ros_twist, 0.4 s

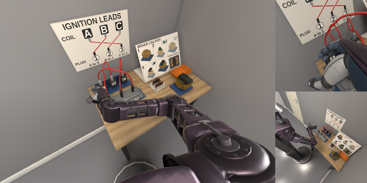R 506 54 242, 51 72 -48, 82 -58 0, 49, tips 13 8 105, 20 70 105, 5 70 105, -8 34 55, -18 33 49. Base. Head -23 51. Camera 120 -32 676, 57 -25 -78, -40 -92 0

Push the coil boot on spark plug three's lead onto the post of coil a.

finished: true
